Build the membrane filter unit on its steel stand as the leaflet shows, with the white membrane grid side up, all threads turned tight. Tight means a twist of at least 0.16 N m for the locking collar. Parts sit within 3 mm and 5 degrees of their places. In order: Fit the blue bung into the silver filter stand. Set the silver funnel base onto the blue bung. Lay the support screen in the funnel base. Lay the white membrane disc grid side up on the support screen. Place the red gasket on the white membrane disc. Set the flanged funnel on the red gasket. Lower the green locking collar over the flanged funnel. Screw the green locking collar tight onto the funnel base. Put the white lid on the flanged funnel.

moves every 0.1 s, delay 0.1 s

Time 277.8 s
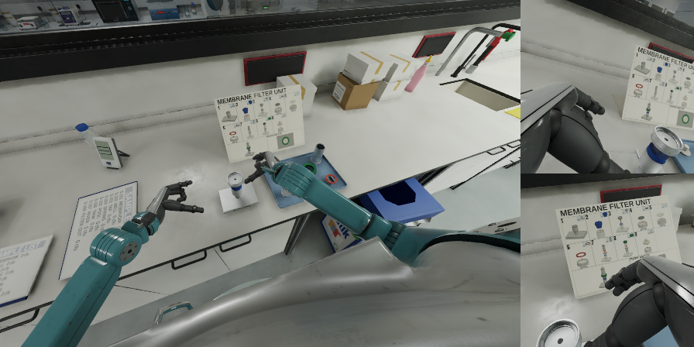C552 R491619346431570520528500596091t515494625i521599626m504599626e577606276 L444621321575550543549500413072t515512623i516394624m506456574e400604209

Rm500499500
Rt500499499i498502499m500483497
Rt500497499i496505499m500458483
Rt500495499i495506498m502450461
Rt500495499m502465455
Ri498502499m502486468
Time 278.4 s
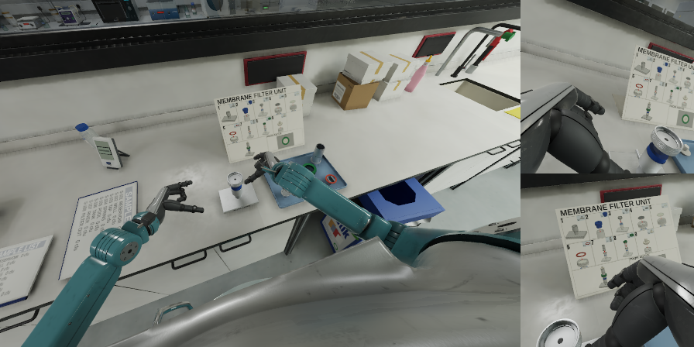C552 R491619346431570520528500596075t515491624i518604624m504558607e577606276 L444621321575550543549500413072t515512623i516394624m506456574e400604209

hold
Rm500499495
hold
hold
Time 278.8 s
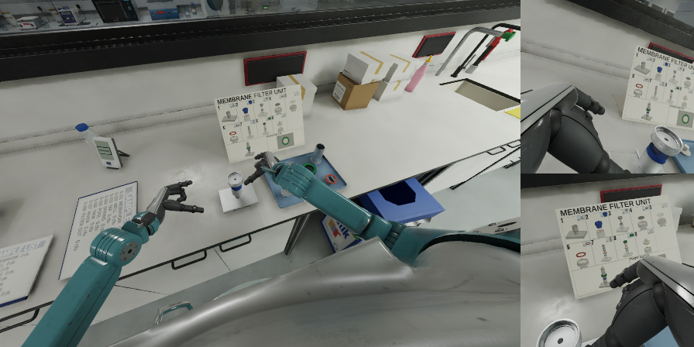C552 R491619346431570520528500596072t515488623i516606624m506544575e577606276 L444621321575550543549500413072t515512623i516394624m506456574e400604209

R503503500500498498500t500508502i499490502
R507507500500497495500t500514501i499484501
R513511501501494492500t501515499i500484496
R517514502501492489500t500511495i500488490
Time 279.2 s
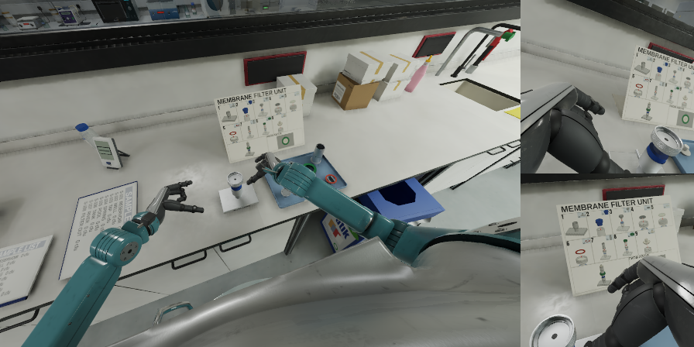C552 R493621346434573518525499597055t515498625i515593625m506543574e579605277 L444621321575550543549500413072t515512623i516394624m506456574e400604209

R519517502500491487500t500509490i501488483
R521519502500490486500t500511484i500494490
R521519502500489485500t500506491i501497493
R522519502500489485500t500505492i500499497
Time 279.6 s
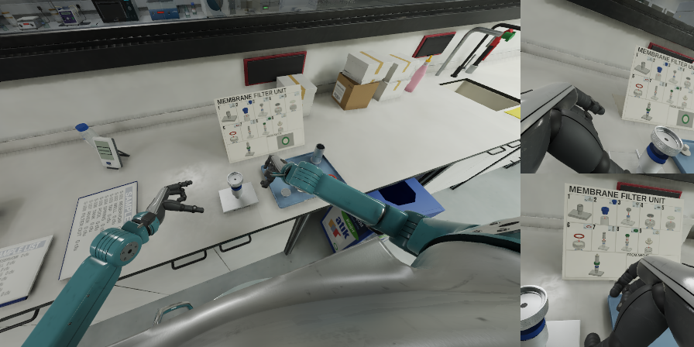C552 R502629346448585510511495599033t516513612i515579610m506543574e587600280 L444621321575550543549500413072t515512623i516394624m506456574e400604209

R521520502500489485500t499502500i500498500
R521520502501489485500t500508499i501492499m500500497
R521520502501489485500t500502499i500498499m501500500
R522520502500490485500t501507496i501494497m500500498e510486509
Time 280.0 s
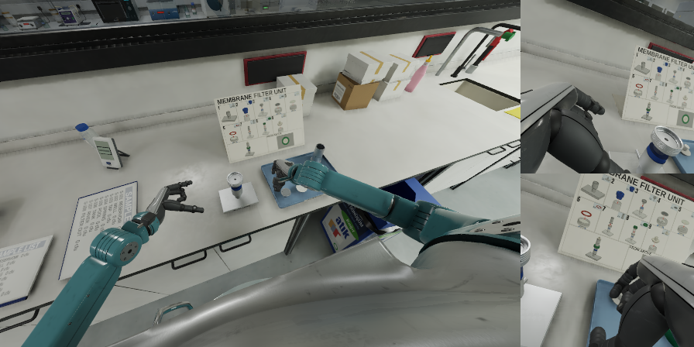C552 R511638347466594504493494600025t515518609i516574608m506543573e593594284 L444621321575550543549500413072t515512623i516394624m506456574e400604209

R521520502500490485500t501497498i500504500m500500502
R521520501500489485500
R519519501500490486500
R518517501501491488500
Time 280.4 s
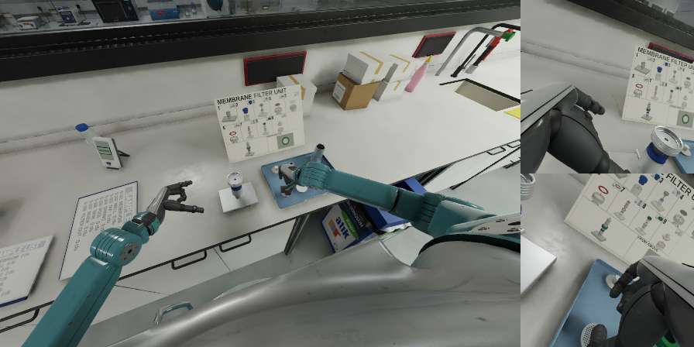C552 R521647347488599500477497597028t516517607i517576607m506543574e596589287 L444621321575550543549500413072t515512623i516394624m506456574e400604209

R513513500501493491500
R509509500500496494500
R505505500500498496500
hold
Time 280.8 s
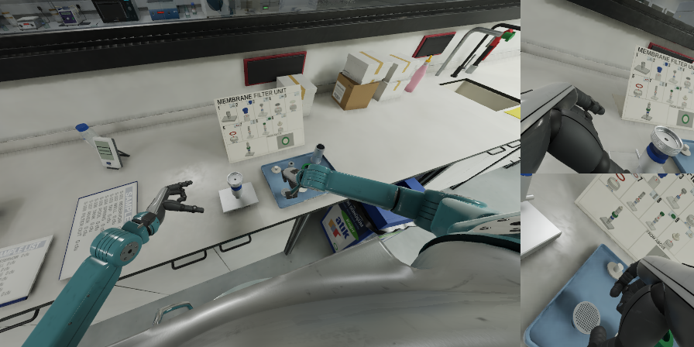C552 R527652348500600500468500595029t516516607i516577607m506543575e597588288 L444621321575550543549500413072t515512623i516394624m506456574e400604209

R500500500500500500500
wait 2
R498504499
R495508498
R495513498
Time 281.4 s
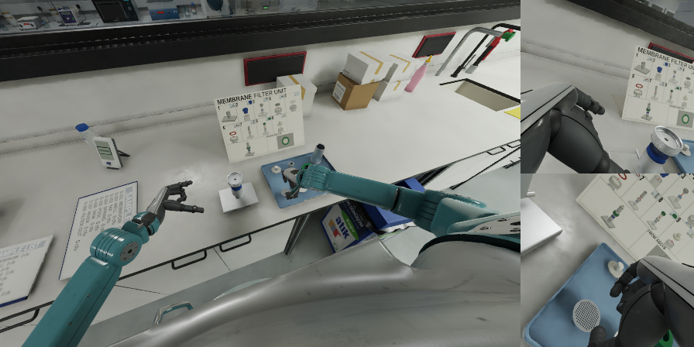C552 R527652347500600500468500595029t516516607i516577607m506543575e596588288 L444621321575550543549500413072t515512623i516394624m506456574e400604209

R496515498
R498513498
R499509499
hold
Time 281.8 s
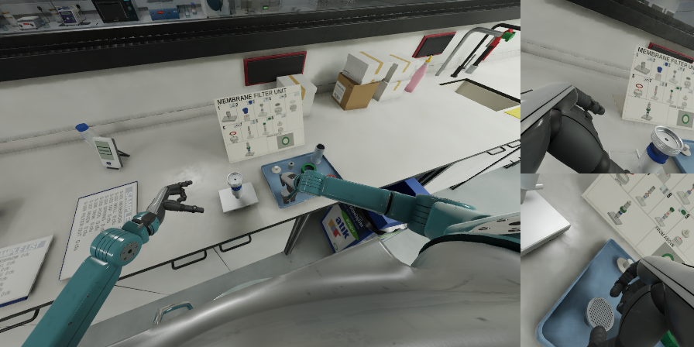C552 R525658347500600500468500595029t516516607i516577607m506543575e594591287 L444621321575550543549500413072t515512623i516394624m506456574e400604209

R500502500
hold
R500500500
Rt500502500i500497500
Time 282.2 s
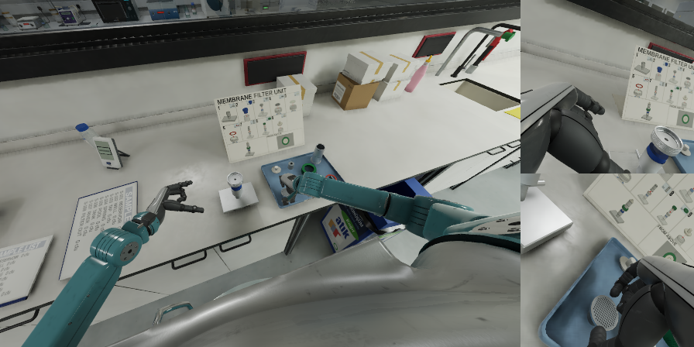C552 R525659347500600500468500595029t516516607i516577607m506543575e593591286 L444621321575550543549500413072t515512623i516394624m506456574e400604209

Rt500505499i500495500
hold
Rt500504500i500495500
Ri501495500
Rt500498500i500499500
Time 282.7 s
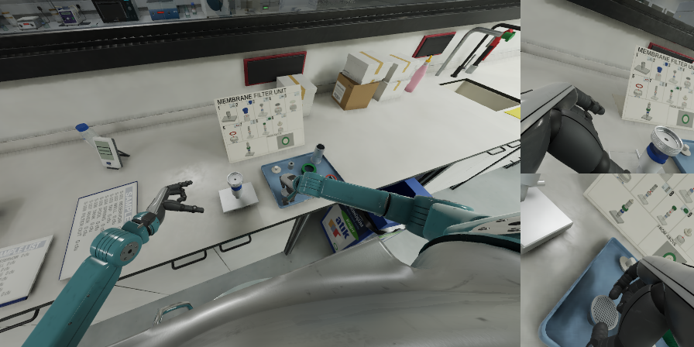C552 R525659347500600500468500595022t516521606i517572608m506543575e593591286 L444621321575550543549500413072t515512623i516394624m506456574e400604209

Rt500501499i500498499m500500498
Rm500500497
R500500500i500498499m500500497
R500499500t500503499i500496499m500500497
R500497500t500502500m500500497
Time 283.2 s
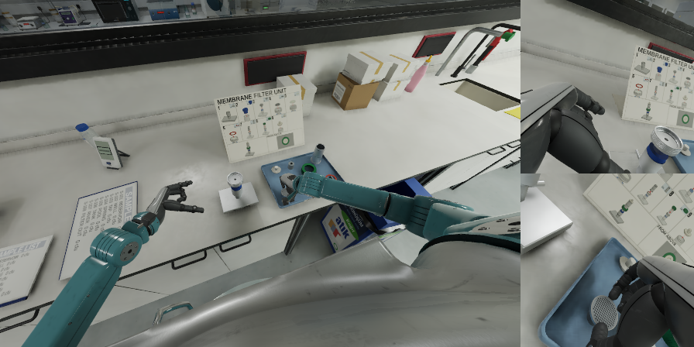C552 R525659347500600500468500595022t516520606i517572607m506544572e593591286 L444621321575550543549500413072t515512623i516394624m506456574e400604209

R500495500i500497500m500500497
R500492500
R499484501
R496475501
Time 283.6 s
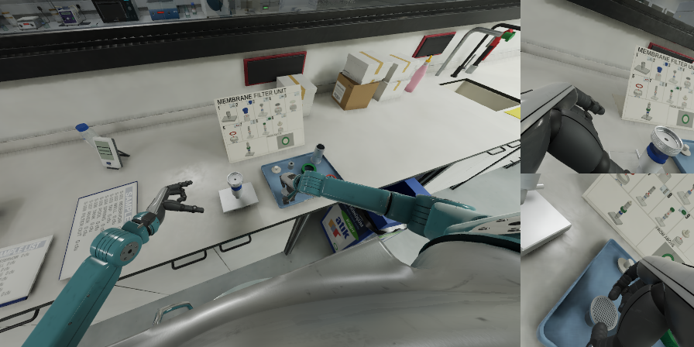C552 R525657347500600500468500595022t516521607i517571608m506544568e594591287 L444621321575550543549500413072t515512623i516394624m506456574e400604209

R490466501
R483461501499499500500e496492515
R474461503499498500500e487495519
R466465503500497500500e477500520
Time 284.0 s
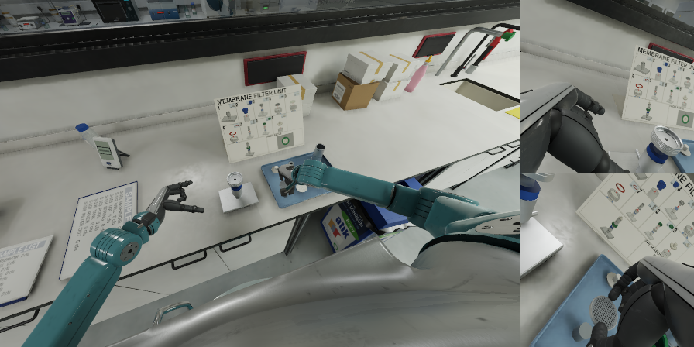C552 R521644347500600500468500595022t516521607i517571608m506544568e594588291 L444621321575550543549500413072t515512623i516394624m506456574e400604209

R459470503500497500500
R456474504500497500500
R458479504500497500500
R462484503500497500500
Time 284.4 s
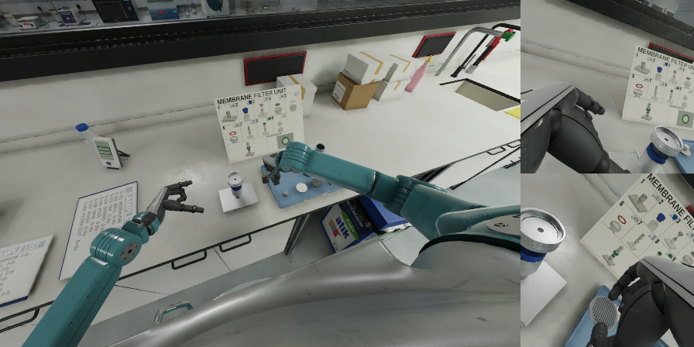C552 R505630349500600500464500593022t516521607i517571608m506544568e582589299 L444621321575550543550500413072t515512623i516394624m506456574e400604209

R471489502500498500500
R480492502500498500500
R489496501
hold
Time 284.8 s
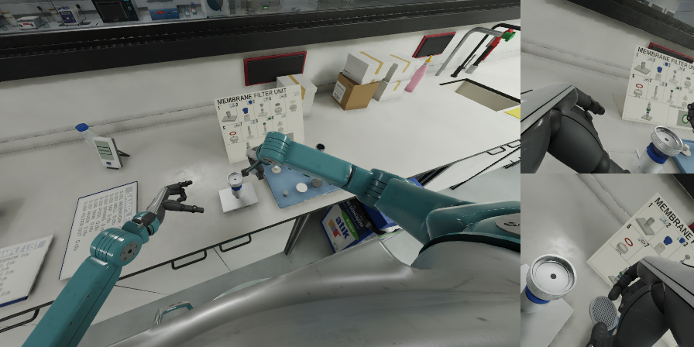C552 R492625350500600500460500592022t516521607i517571608m506544568e570589304 L444621321575550543550500413072t515512623i516394624m506456574e401604209

hold
hold
R492499497
R483498494
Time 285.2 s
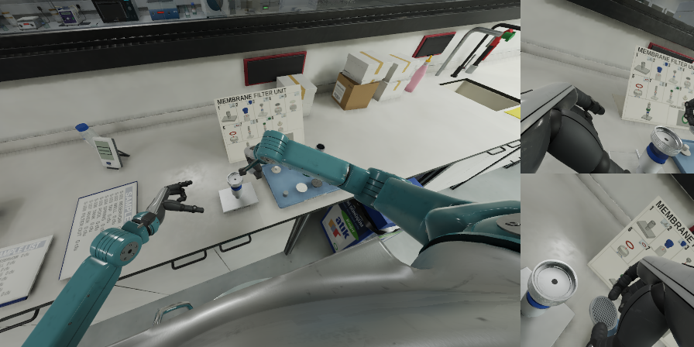C552 R491625350500600500460500592022t516521607i517571608m506544568e569589304 L444621321575550543549500413072t515512623i516394624m506456574e400604209

R474497490
R469498488500500501500
R470502489
R476507491e479502500
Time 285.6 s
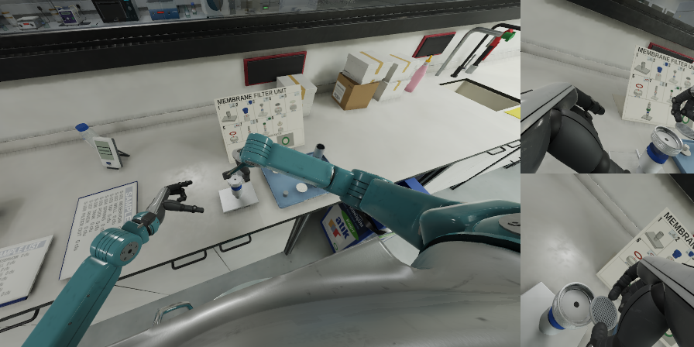C552 R480624346499600500460500592022t516521607i517571608m506544568e561591305 L444621321575550543549500413072t515512623i516394624m506456574e401604209

R486509495
R495509498
R500508500
R501507500
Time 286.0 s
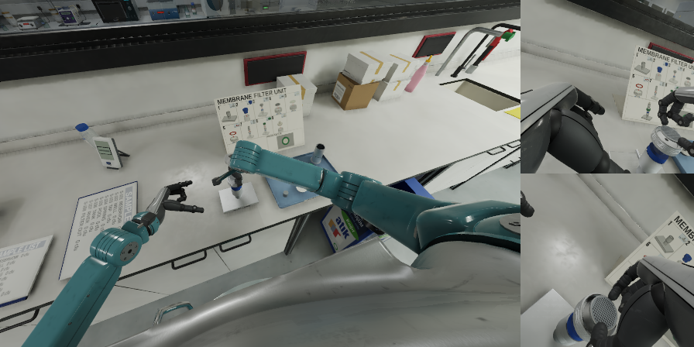C552 R474628344499600500460500592022t516521607i517571608m506544568e555592304 L444621321575550543549500413072t515512623i516394624m506456574e401604209

hold
R500502500
hold
R500500500
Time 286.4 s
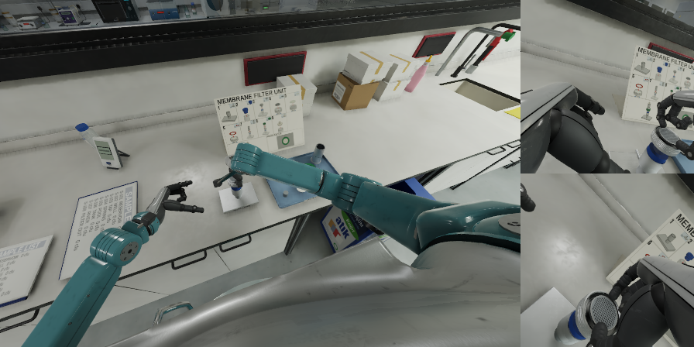C552 R475629344499600500460500592022t516521607i517571608m506544568e555592304 L444621321575550543549500413072t515512623i516394624m506456574e400604209

Rt500501500
Ri500499500
Rt500499500i500501500
Rt500498500i500502500
Rt500497500i500503500
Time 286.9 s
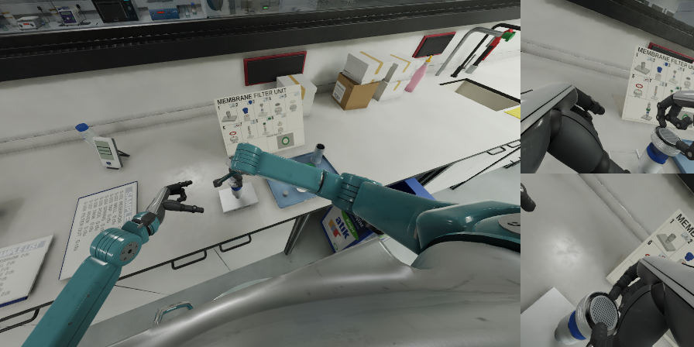C552 R475629344499600500460500592022t516521607i517571608m506544568e555592303 L444621321575550543549500413072t515512623i516394624m506456574e400604209

Ri500504500m500500503
Rm500500504
Rt500500499i500501499m500500504
Rm500500503
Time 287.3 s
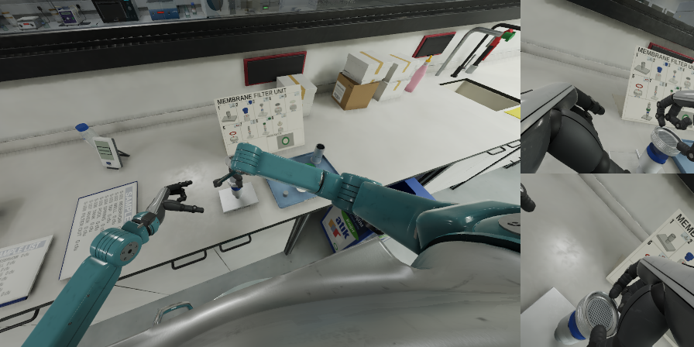C552 R475629344499600500460500592027t516518607i517576608m506543571e555592304 L444621321575550543549500413072t515512623i516394624m506456574e400604209

Rm500500502
hold
hold
R500492500t499497501i499503500
R503485500
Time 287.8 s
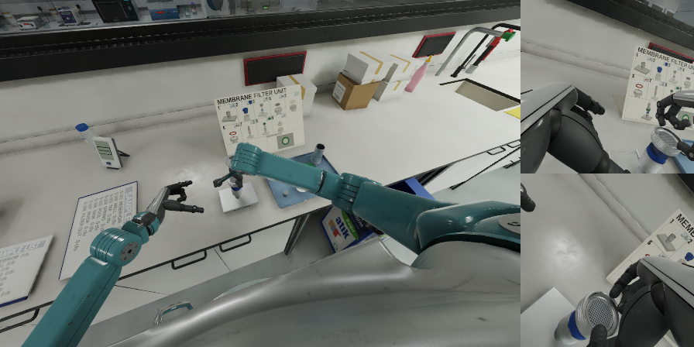C552 R475629344499600500460500592027t516518606i517575608m506543574e555592304 L444621321575550543549500413072t515512623i516394624m506456574e400604209

R516484502500501500500
R531490505
R543502507500502500500
R549512507
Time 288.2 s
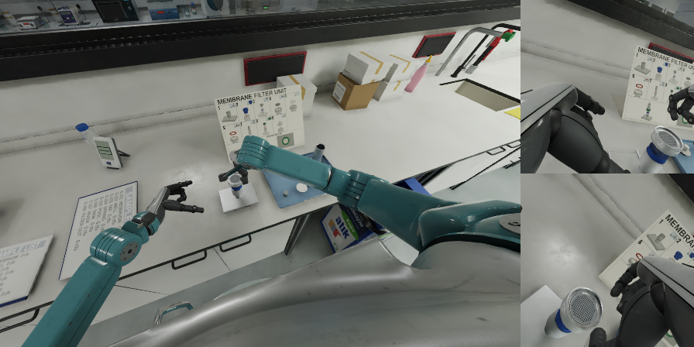C552 R483624345499600500461499592031t516515607i516578608m506543574e566591303 L444621321575550543549500413072t515512623i516394624m506456574e401604209

R550518507499502499500e546495489
R550519507500502499500e545492488
R549519507500502500500e543491486
R549520507500502500500e541489484
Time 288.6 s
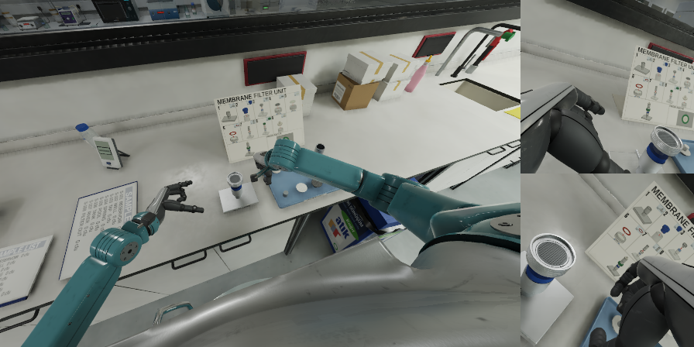C552 R502630348499600500463500593031t515515607i516578608m506543574e580589300 L444621321575550543549500413072t515512623i516394624m506456574e400604209

R549520507
R550520507500502500500
R549520507500502500500
R548522507500502500500
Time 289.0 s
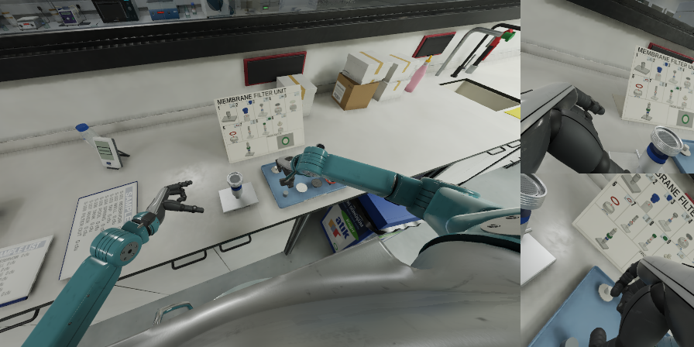C552 R525639351499600500466500594031t515515607i516578608m506543574e599583291 L444621321575550543549500413072t515512623i516394624m506456574e400604209

R543524506
R537525505500501499500
R524522503500501499500
R513518502500501500500
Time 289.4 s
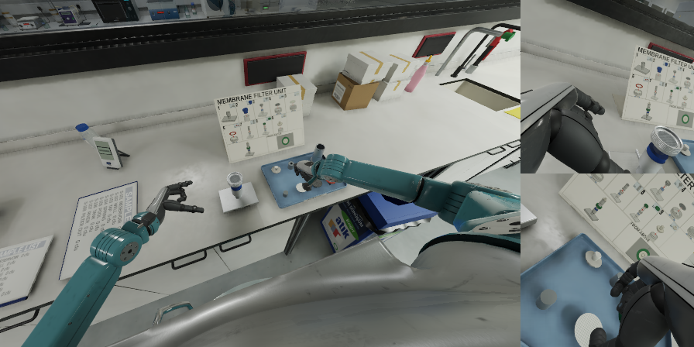C552 R541648353500600500468500595031t515515607i516578608m506543574e605579287 L444621321575550543549500413072t515512623i516394624m506456574e400604209

R505511501
hold
hold
hold
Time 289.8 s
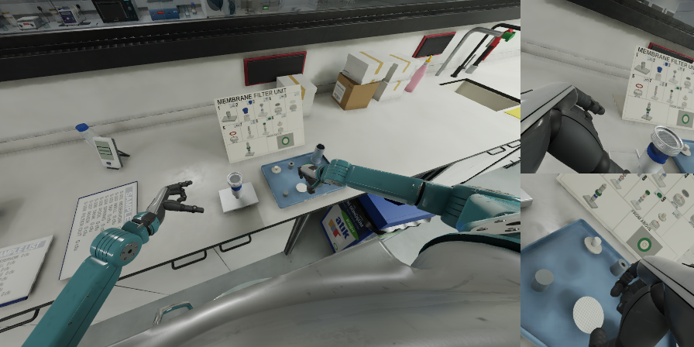C552 R545653353499600500468500595031t515515607i516578608m506543574e605580286 L444621321575550543549500413072t515512623i516394624m506456574e400604209

R497504499
R495509498
R495513498
R497514499500500499500
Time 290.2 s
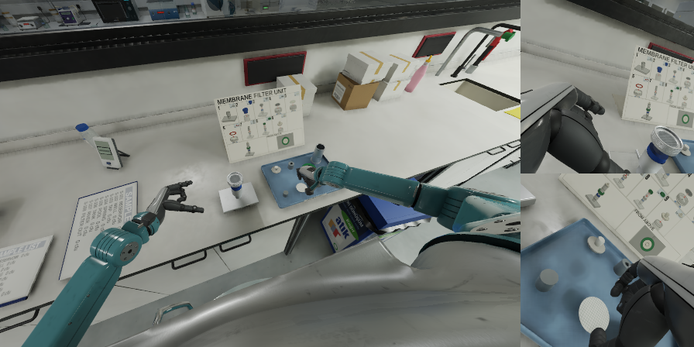C552 R543656353499600500468500595031t515515607i516578608m506543574e604582285 L444621321575550543549500413072t515512623i516394624m506456574e400604209

R498513499
R499509499
R500504500
hold
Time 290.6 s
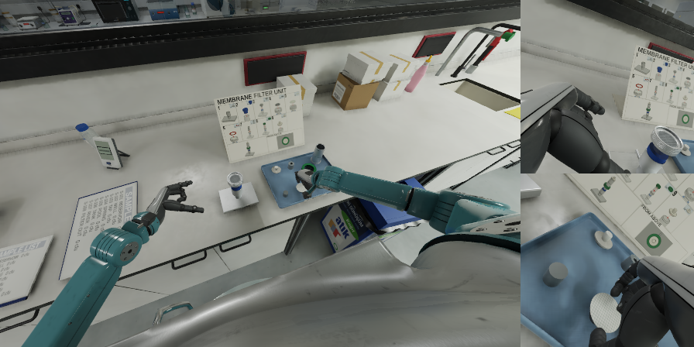C552 R543660352500600500468500595031t515515607i516578608m506543574e602585285 L444621321575550543549500413072t515512623i516394624m506456574e400604209

R500501500
hold
R500500500
hold
Rt501505499i501495500
hold
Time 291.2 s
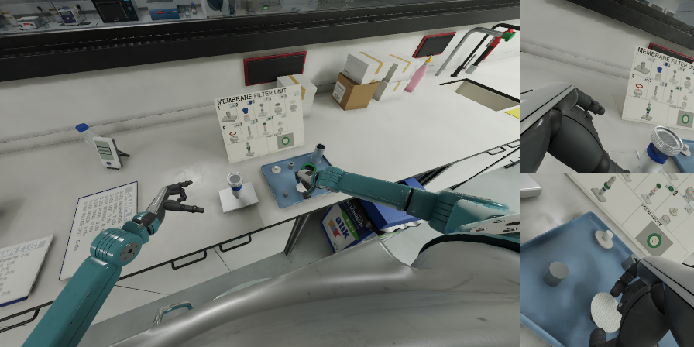C552 R543660352500600500468500595031t515515607i516578608m506543574e602585285 L444621321575550543549500413072t515512623i516394624m506456574e400604209

Ri501495500
Rt500501500i500499500
Ri500499499m500500498
Rm500500497
Rt500502499i500497499m500500497
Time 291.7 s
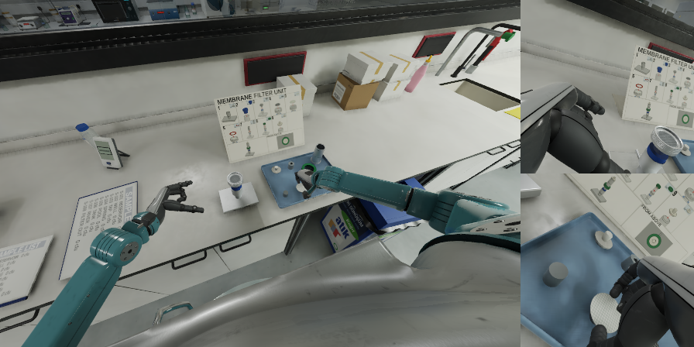C552 R543660353500600500468500595026t516518607i516575607m506543573e602585285 L444621321575550543549500413072t515512623i516394624m506456574e400604209

R500500500m500500497
R500499500
hold
R500499500
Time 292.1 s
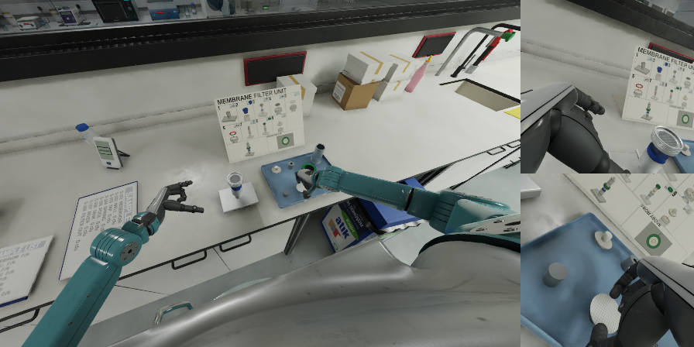C552 R543660353500600500468500595024t516519606i517574607m506543569e602585285 L444621321575550543549500413072t515512623i516394624m506456574e400604209

R500499500
R500496500
R500492500
R499485500
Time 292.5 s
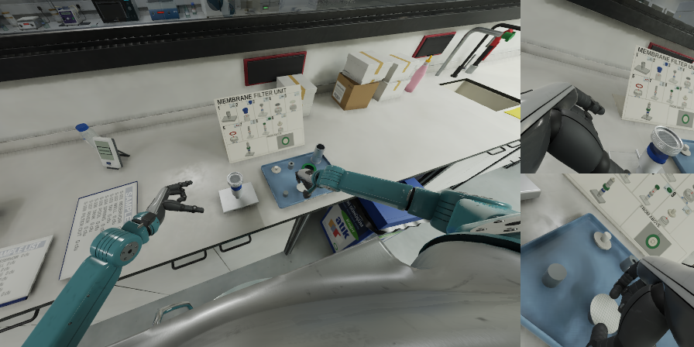C552 R543659352500600500468500595024t516519606i517573607m506543569e602584285 L444621321575550543549500413072t515512623i516394624m506456574e400604209

R497475500
R489466500
R479460499500499500500e500490512
R469461498500498500500
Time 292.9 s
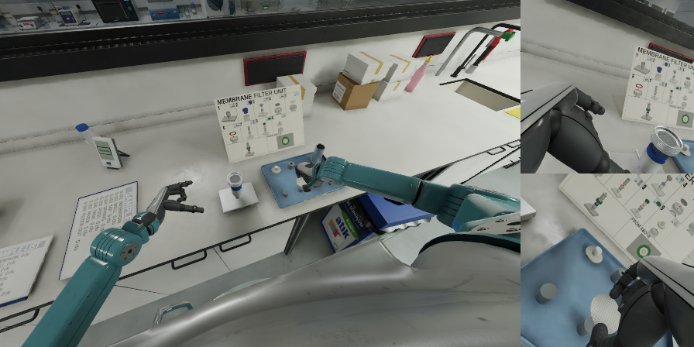C552 R539647352500600500468500595024t516519606i517573607m506543569e604581286 L444621321575550543549500413072t515512623i516394624m506456574e400604209

R461466498500498500500
R454474497499498500500
R451479497499497500500
R449483497500497500500
